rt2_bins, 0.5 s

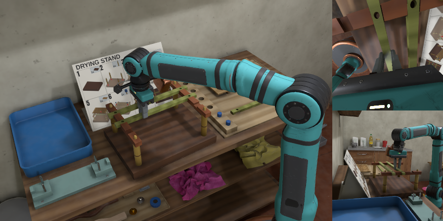R 601 298 173, 0 0 -100, 100 3 0, 19. Base. Camera -347 675 975, 70 -35 -62, -48 -88 -4

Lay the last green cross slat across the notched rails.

0 128 128 132 128 128 128 176 128 128 128
